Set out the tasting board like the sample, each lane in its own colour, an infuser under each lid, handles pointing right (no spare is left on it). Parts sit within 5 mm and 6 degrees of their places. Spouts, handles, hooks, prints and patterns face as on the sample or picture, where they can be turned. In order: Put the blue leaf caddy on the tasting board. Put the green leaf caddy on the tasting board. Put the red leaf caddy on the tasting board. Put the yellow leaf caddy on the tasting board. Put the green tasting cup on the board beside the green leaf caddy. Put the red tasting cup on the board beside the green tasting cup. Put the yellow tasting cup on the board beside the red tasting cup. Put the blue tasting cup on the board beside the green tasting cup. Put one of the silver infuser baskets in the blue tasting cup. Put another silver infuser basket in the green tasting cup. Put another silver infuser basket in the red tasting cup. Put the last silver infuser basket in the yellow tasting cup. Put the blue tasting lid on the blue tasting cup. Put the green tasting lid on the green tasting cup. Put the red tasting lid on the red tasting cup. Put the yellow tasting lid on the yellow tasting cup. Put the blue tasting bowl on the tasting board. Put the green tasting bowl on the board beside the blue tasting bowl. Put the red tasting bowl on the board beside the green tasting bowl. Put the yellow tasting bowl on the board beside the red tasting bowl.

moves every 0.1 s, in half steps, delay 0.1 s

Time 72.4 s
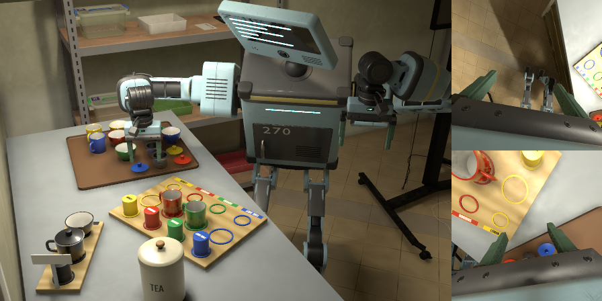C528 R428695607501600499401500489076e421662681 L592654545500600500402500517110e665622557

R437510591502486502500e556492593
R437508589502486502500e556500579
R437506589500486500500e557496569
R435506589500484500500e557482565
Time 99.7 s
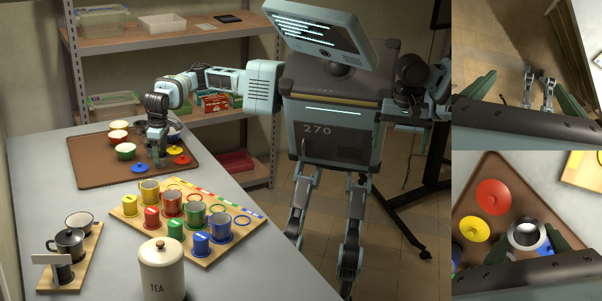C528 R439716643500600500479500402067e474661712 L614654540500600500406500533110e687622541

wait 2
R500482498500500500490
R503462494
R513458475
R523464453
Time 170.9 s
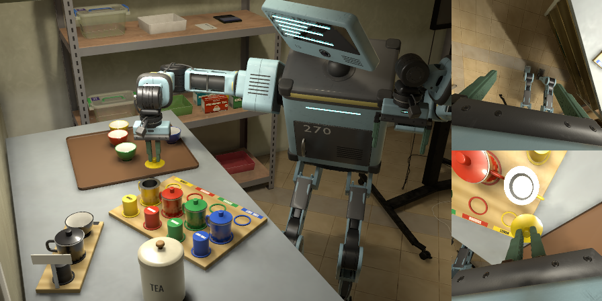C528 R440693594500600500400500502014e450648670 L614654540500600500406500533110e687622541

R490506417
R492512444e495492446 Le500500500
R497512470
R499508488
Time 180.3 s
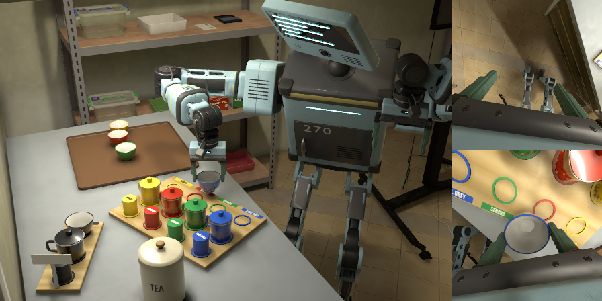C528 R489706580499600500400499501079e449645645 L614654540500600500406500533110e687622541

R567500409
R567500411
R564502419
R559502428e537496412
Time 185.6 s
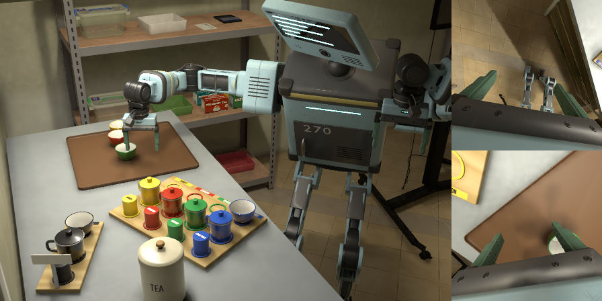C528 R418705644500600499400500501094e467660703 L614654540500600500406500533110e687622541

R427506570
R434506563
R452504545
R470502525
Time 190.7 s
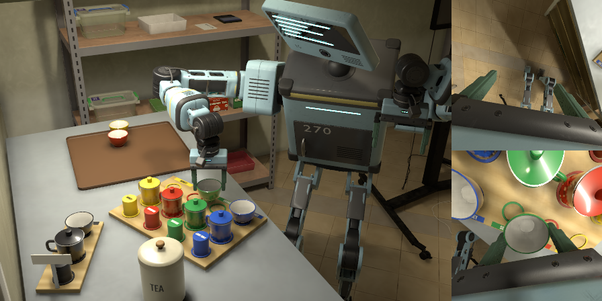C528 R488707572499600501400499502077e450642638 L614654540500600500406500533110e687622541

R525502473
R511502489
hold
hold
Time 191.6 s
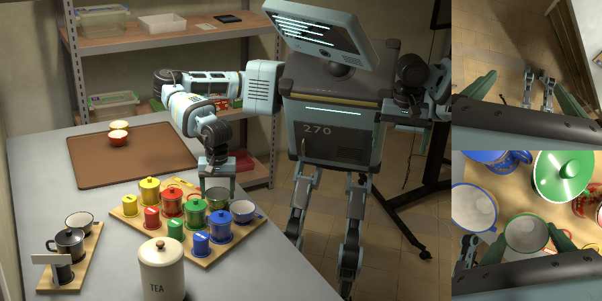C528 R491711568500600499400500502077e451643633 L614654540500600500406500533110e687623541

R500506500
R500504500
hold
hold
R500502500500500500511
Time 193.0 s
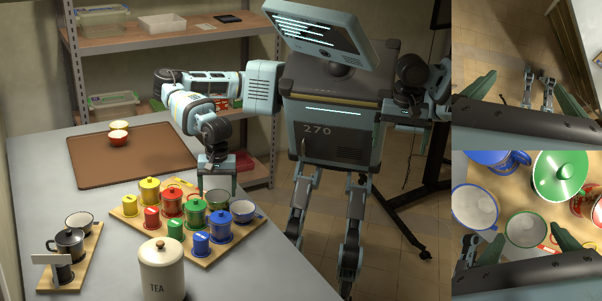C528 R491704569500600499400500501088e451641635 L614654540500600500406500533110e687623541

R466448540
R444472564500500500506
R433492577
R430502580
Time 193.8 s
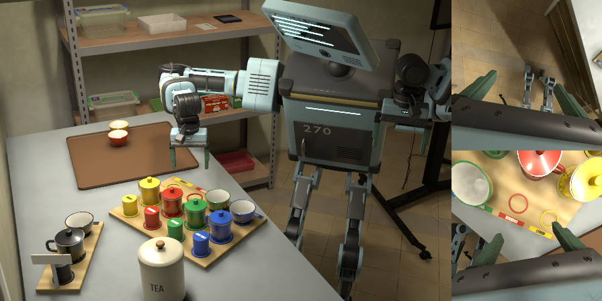C528 R466698599500600499400500501094e452651675 L614654540500600500406500533110e687623541

R430506580e531532585
R430506581e536526579
R430508581502500502500
R430508580
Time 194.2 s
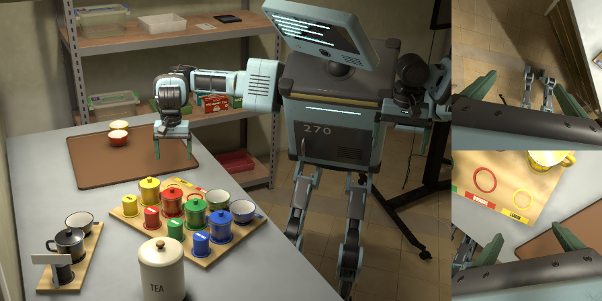C528 R449700619500600499400500501094e460658693 L614654540500600500406500533110e687622541

R430506580
R428506582
R428506582e532514541
R430506581e528506533
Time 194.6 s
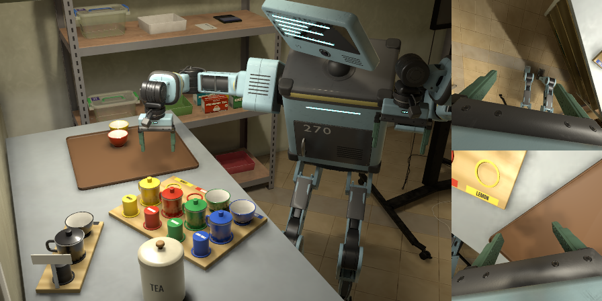C528 R435701635500600499400500501094e467663703 L614654540500600500406500533110e687623541

R430506580e523506526
R430506580e518502520
R430508580
R430508581
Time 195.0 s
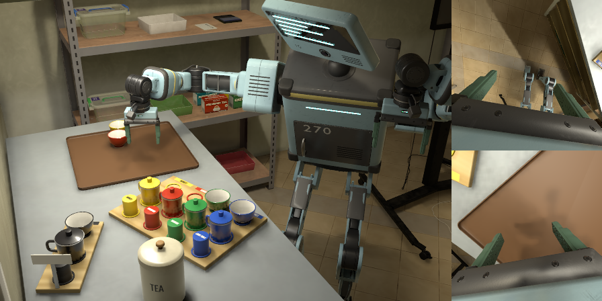C528 R420703652501600499400501501094e472664708 L614654540500600500406500533110e687623541

R430506581
R430506580502500502500
R428506580
R428506580
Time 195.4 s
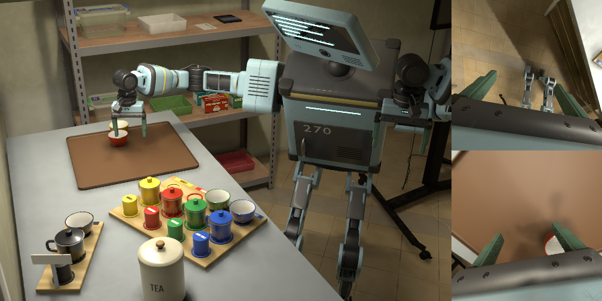C528 R405705671501600500400501501094e471663708 L614654540500600500406500533110e687623541

R435506573
R442506562e482482482
R458504544
R473502527
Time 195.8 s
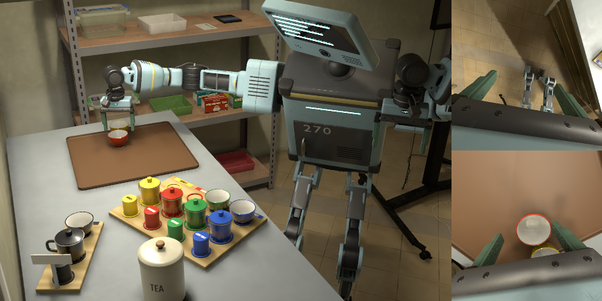C528 R393706685500600500400500501094e468660704 L614654540500600500406500533110e687622541

hold
R496500500
hold
R500500500
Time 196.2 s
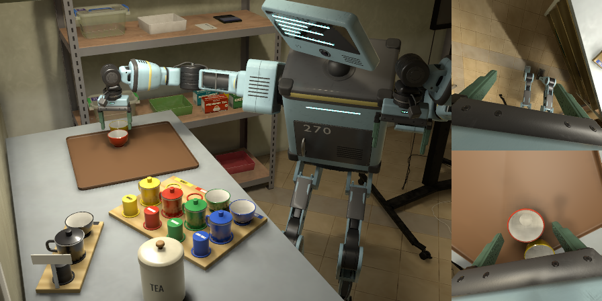C528 R392706686500600500400500501094e467660703 L614654540500600500406500533110e687622541

R500502500
R500514502
R502526502500502498500
R502534502
R502536500
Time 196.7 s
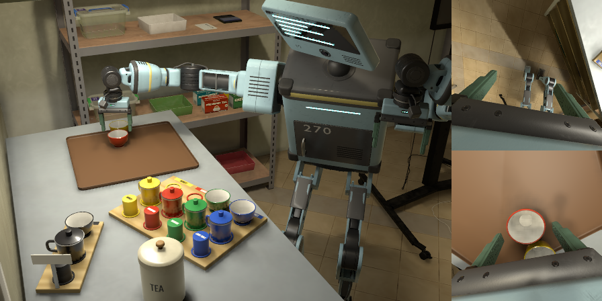C528 R393710686501600500400501502094e467661704 L614654540500600500406500533110e687622541

R500530500
R500520498
hold
R500502500
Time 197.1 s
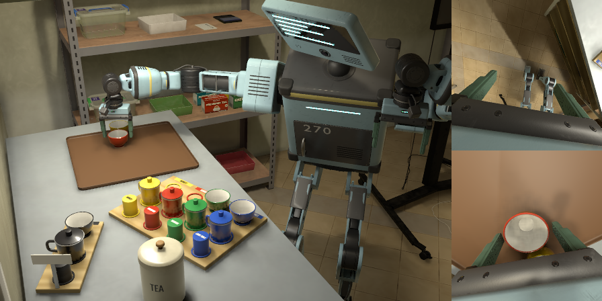C528 R393716686501600500400501502094e467663703 L614654540500600500406500533110e687622541

hold
hold
R500500500500500500479
hold
hold
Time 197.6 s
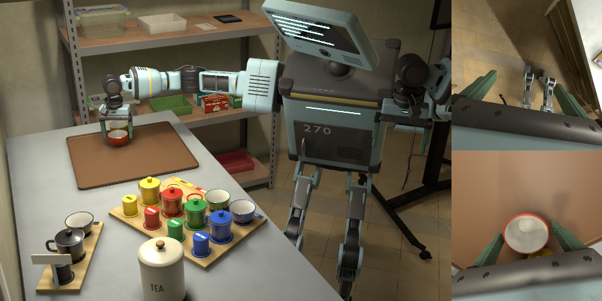C528 R393716686501600500400501502079e467663704 L614654540500600500406500533110e687622541

hold
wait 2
R502480498500500500490
R505462493
R521454472
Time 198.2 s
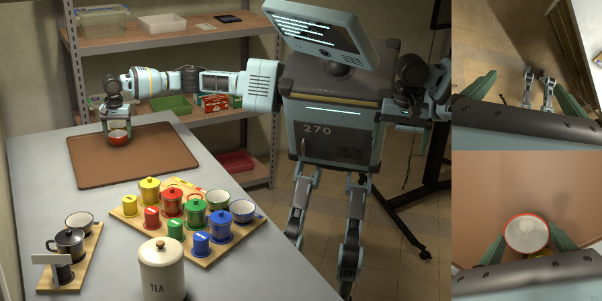C528 R393713686501600500400501502079e468662704 L614654540500600500406500533110e687622541

R541458448
R559472430e518504520
R568490419e516502518
R570500415e511508511
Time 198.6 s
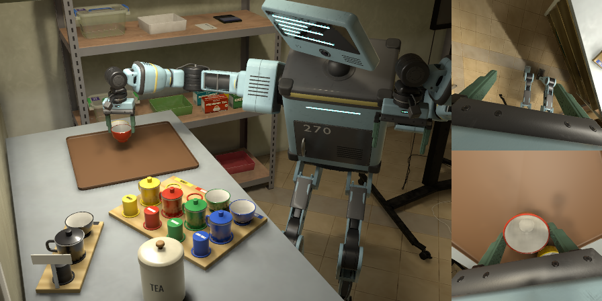C528 R402705674500600500400500502079e471662708 L614654540500600500406500533110e687623541

R570502415e504512502
R572500412e502508500
R572502412e495502494
R570502413
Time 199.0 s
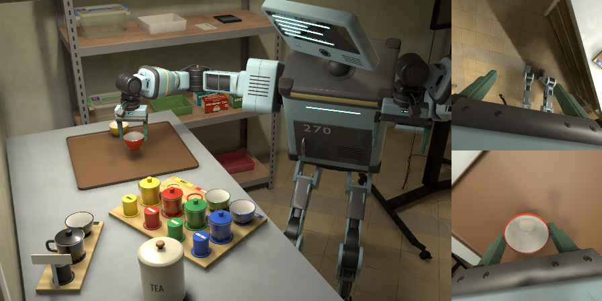C528 R419706653500600501400500502079e471664708 L614654540500600500406500533110e687622541

R569502411
R570502413
R570502415
R570500413
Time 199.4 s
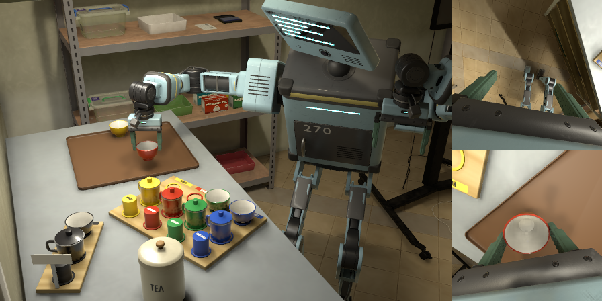C528 R434706634500600501400500502079e467663702 L614654540500600500406500533110e687622541

R570500413
R570502415
R570502415
R570500415
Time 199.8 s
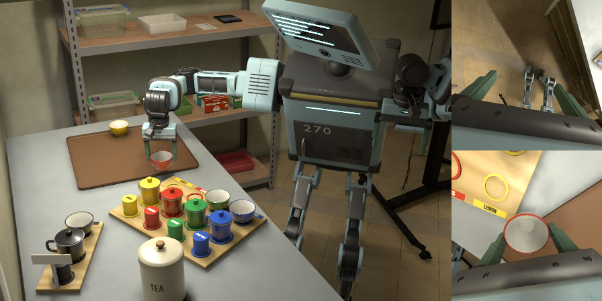C528 R447706617500600501400500502079e458659691 L614654540500600500406500533110e687622541

R570500415
R568502415
R568502417
R564502421
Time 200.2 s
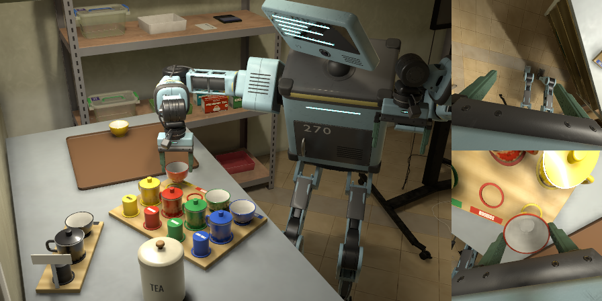C528 R461706599500600501400500502079e451650672 L614654540500600500406500533110e687622541

R555504430e485472415 Le498500500
R539504450
R525504469
R511500487
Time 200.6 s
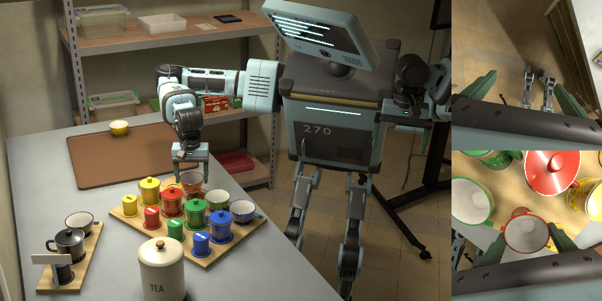C528 R472707585500600500400500502079e449646658 L614654540500600500406500533110e687622541

hold
hold
hold
hold
R500510500
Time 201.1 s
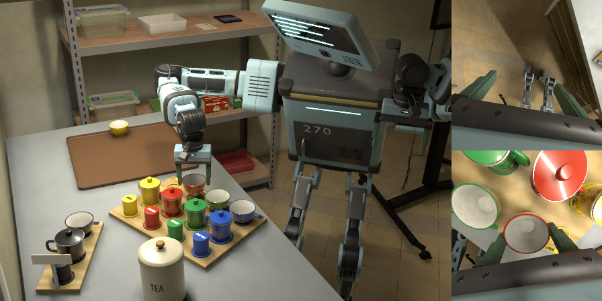C528 R473707584500600500400500502079e449646657 L614654540500600500406500533110e687622541

R500520500498500500500
R500522500
R500518500
R500512500
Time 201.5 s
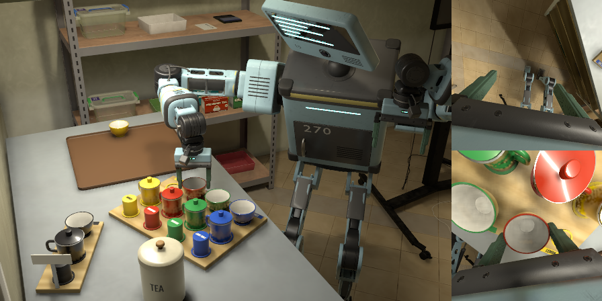C528 R473711584500600499400500502079e449646657 L614654540500600500406500533110e687622541

R498506500
hold
R500502500
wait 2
R500502500500500500511
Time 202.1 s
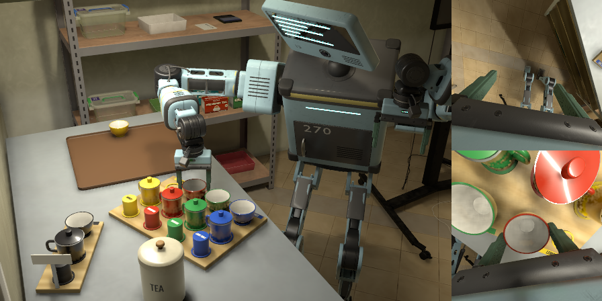C528 R472712584500600500400500502079e449646657 L614654540500600500406500533110e687622541

hold
hold
hold
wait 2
R500480500
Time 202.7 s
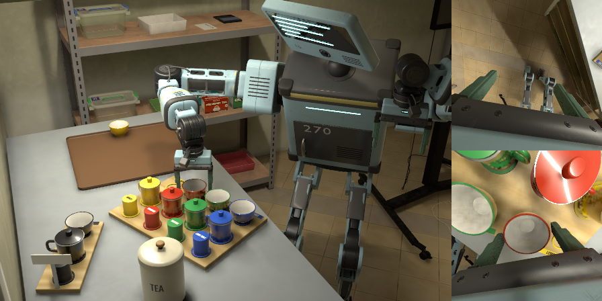C528 R472712584500600500400500502090e449646657 L614654540500600500406500533110e687622541

R498458500
R493438509
R486432522
R467450548
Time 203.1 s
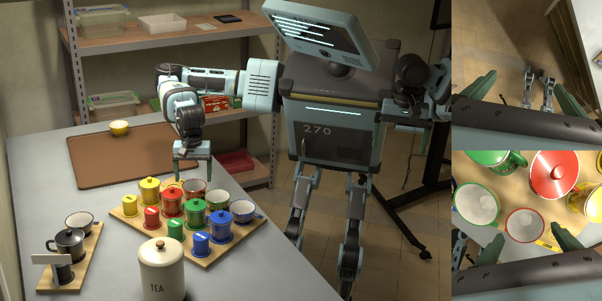C528 R471700586500600499400500502090e449645661 L614654540500600500406500533110e687622541

R447474574500500500504
R439494589
R437504593e528546600
R437508593502500502500e535540591
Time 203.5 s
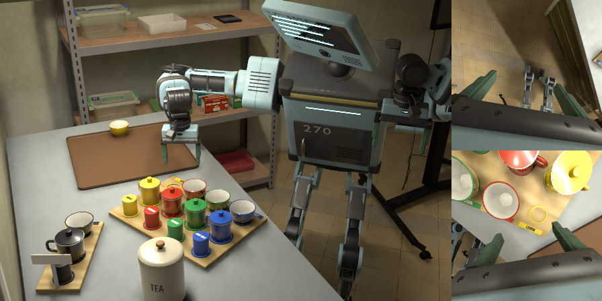C528 R457698607500600499400500502094e454654681 L614654540500600500406500533110e687622541

R435508593e541542582
R435506591e544544576
R437508591e545536568
R437508593e544528560
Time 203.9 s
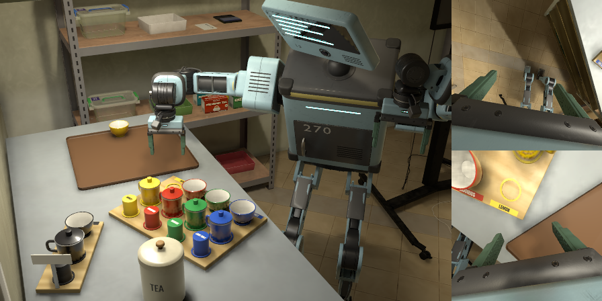C528 R445699625500600499400500502094e463663698 L614654540500600500406500533110e687622541

R437508593e542508554
R437508591e539486552
R437508591e535476545
R435506593
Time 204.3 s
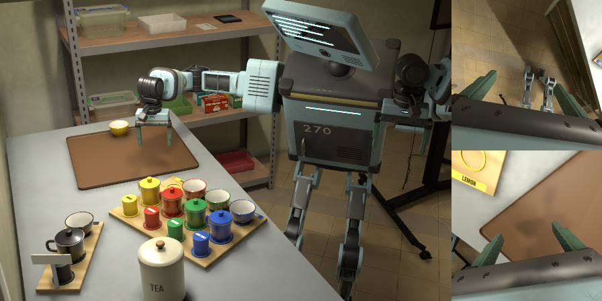C528 R430701648500600499400500502094e472662709 L614654540500600500406500533110e687623541

R435506591
R437506591
R437508593
R437508593502500502500
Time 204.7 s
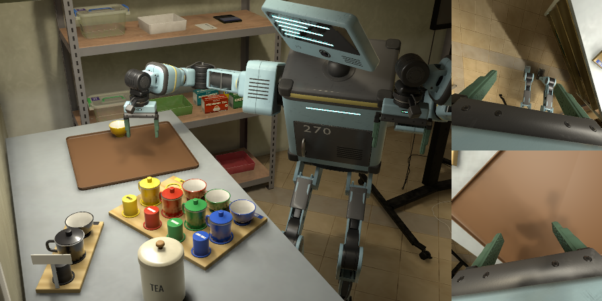C528 R418703665500600499400500502094e477663714 L614654540500600500406500533110e687623541

R435506591e500490502
R435506591e494488497
R435508591e487486491
R435508589
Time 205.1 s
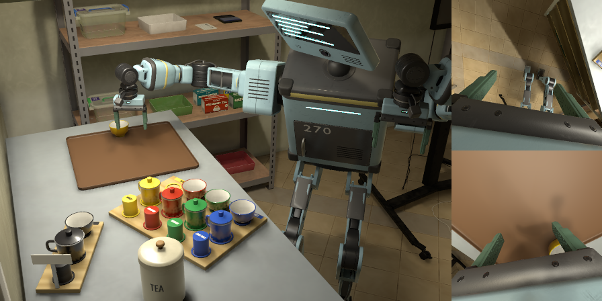C528 R405704686500600499400500502094e476660713 L614654540500600500406500533110e687622541

R435508589
R438508585
R445506574
R459504552
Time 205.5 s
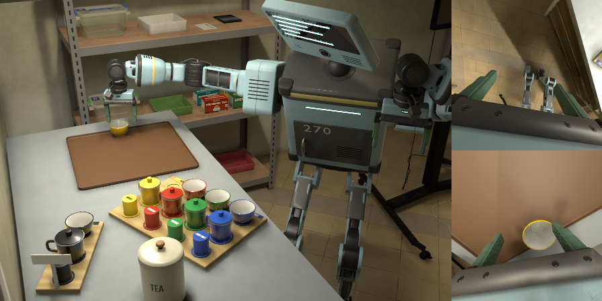C528 R393706704500600499400500502094e469658707 L614654540500600500406500533110e687622541

R475502531
R487502513
hold
R498500498
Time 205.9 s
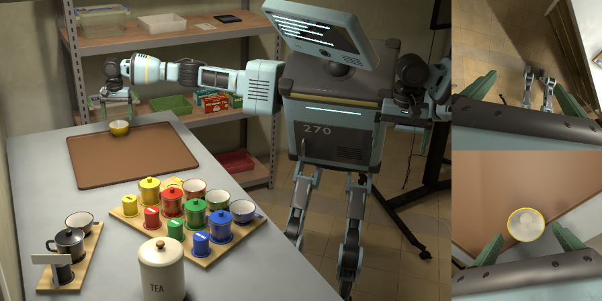C528 R389707709500600500400500502094e466656703 L614654540500600500406500533110e687622541

hold
R500502498
R500512498500500498500
R502524498
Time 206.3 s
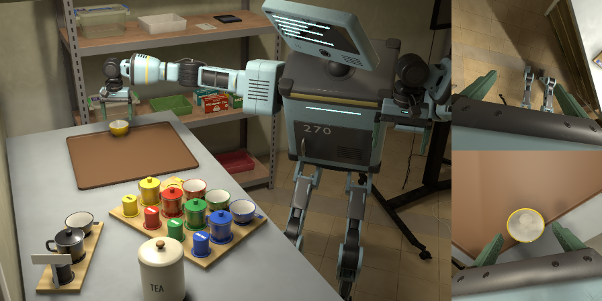C528 R389708709500600500400500502094e466657703 L614654540500600500406500533110e687622541

R502534498
R500538500
R500530500
R500518500
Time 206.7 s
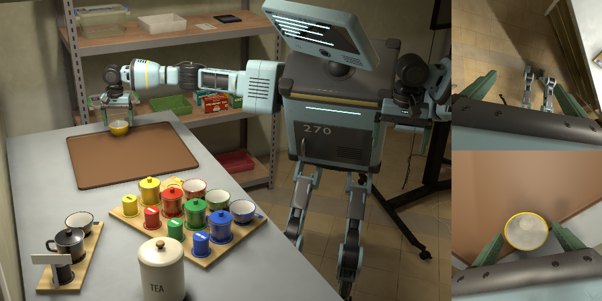C528 R389715708501600500400501502094e466659702 L614654540500600500406500533110e687622541

R500508500
hold
hold
R500500500502500500479
hold
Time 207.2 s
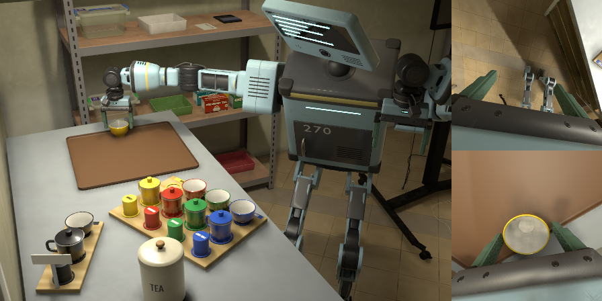C528 R389716708500600500400500502094e466660702 L614654540500600500406500533110e687622541

R500500500500500500500
hold
hold
hold
R502480498500500500490
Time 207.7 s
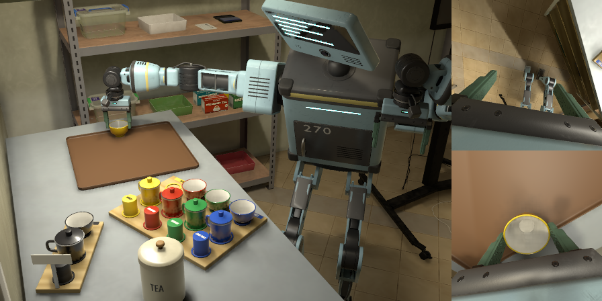C528 R389716708501600500400501502079e466660702 L614654540500600500406500533110e687622541

R503462494
R514458476
R528466457
R541480433
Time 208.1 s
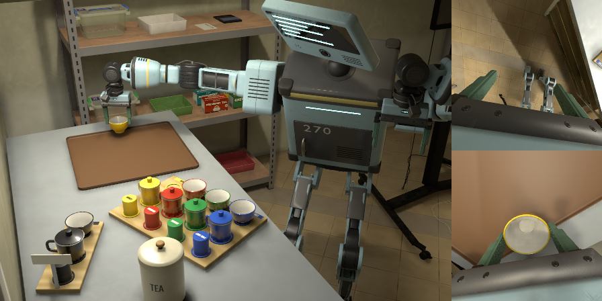C528 R391709705500600500400500502079e469659706 L614654540500600500406500533110e687622541

R552492416
R559498406
R559500404
R559502404
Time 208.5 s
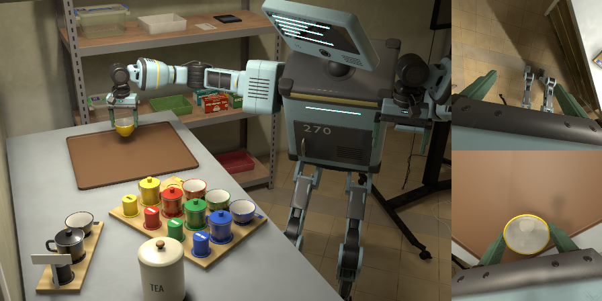C528 R402707687500600501400500502079e475663712 L614654540500600500406500533110e687622541

R559500406
R559500406
R557500406e493502493
R557502404e487498487
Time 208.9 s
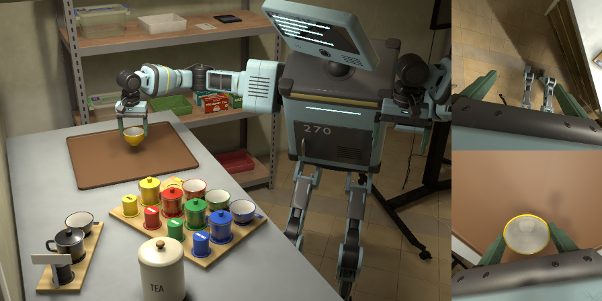C528 R416706664500600501400500502079e475664711 L614654540500600500406500533110e687622541

R559500404e484498485
R559500404498500500500e478496478
R557500406
R557500406
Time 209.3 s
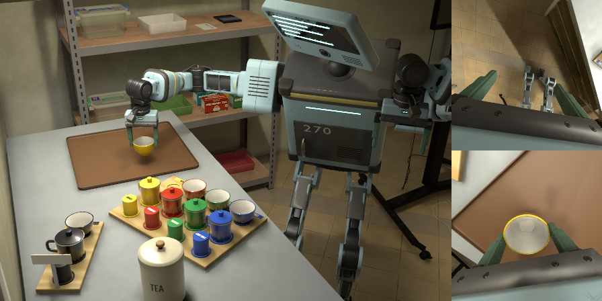C528 R428707643500600501400500502079e470663707 L614654540500600500406500533110e687622541

R557500406
R557500406
R557500406
R557500406
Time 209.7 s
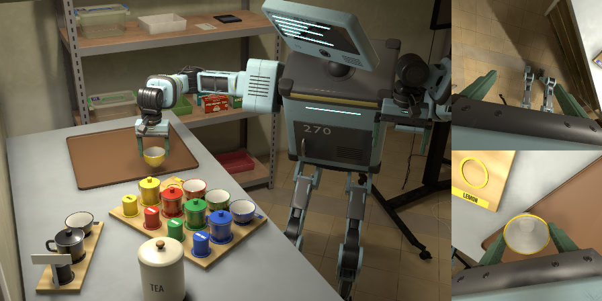C528 R439706625499600501400499502079e462660696 L614654540500600500406500533110e687622541

R555500410
R552502416
R547502425
R533504446
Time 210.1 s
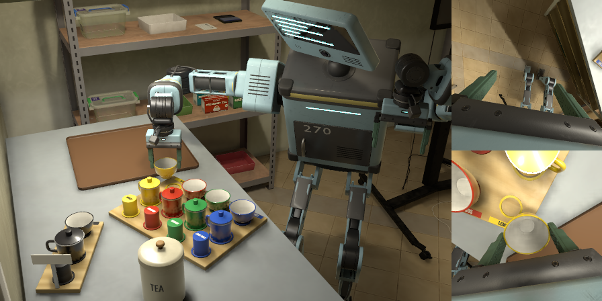C528 R450707606499600501400499502079e454654681 L614654540500600500406500533110e687622541

R521504468
R509502485498500498500
hold
hold
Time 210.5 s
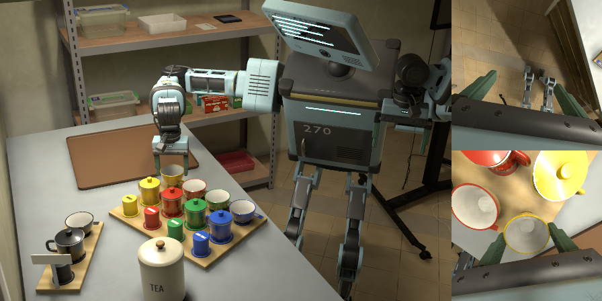C528 R454707600500600500400500502079e452653677 L614654540500600500406500533110e687622541

hold
R500508500
R502518500
R502520500
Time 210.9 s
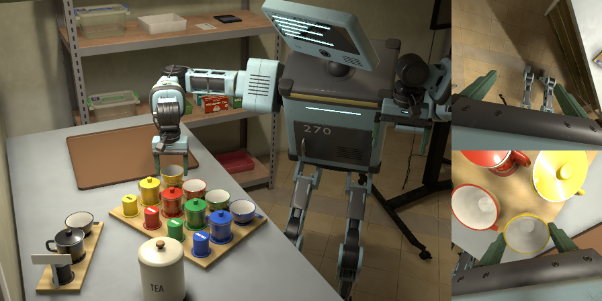C528 R454708600500600500400500502079e452653677 L614654540500600500406500533110e687622541

R500516500
R500510500
R500506500
R500504500
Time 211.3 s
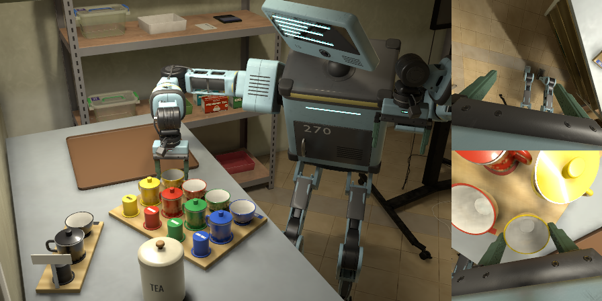C528 R454711600500600500400500502079e452653677 L614654540500600500406500533110e687622541

hold
hold
R500502502502500500511
hold
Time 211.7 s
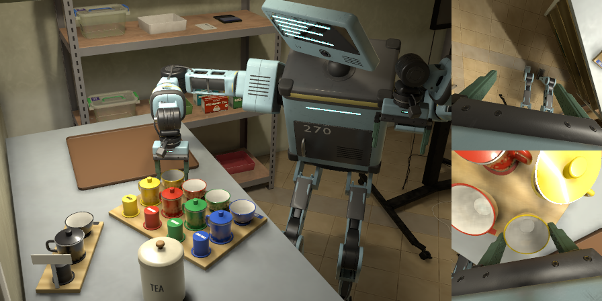C528 R454712600500600500400500502086e452653677 L614654540500600500406500533110e687622541

R500500500
hold
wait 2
R500480500
R498458502
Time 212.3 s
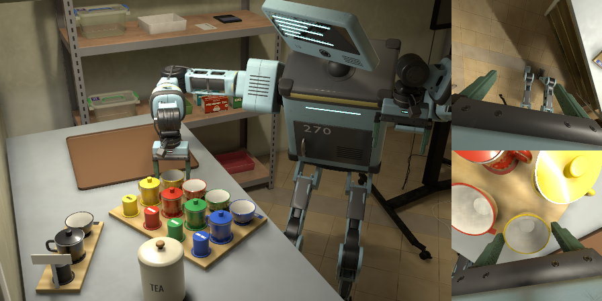C528 R454711600500600501400500502090e452653676 L614654540500600500406500533110e687622541

R491436515
R483426534
R472438563e519518552
R464456584e529526567
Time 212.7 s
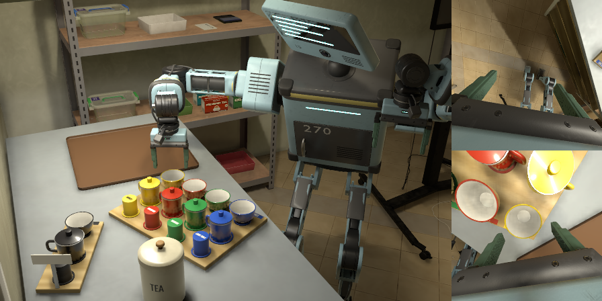C528 R452698605500600500400500502090e455655683 L614654540500600500406500533110e687622541

R459468595e535532571
R458472599e539532568
R456474599500500502500e541514564
R456476599e543494564
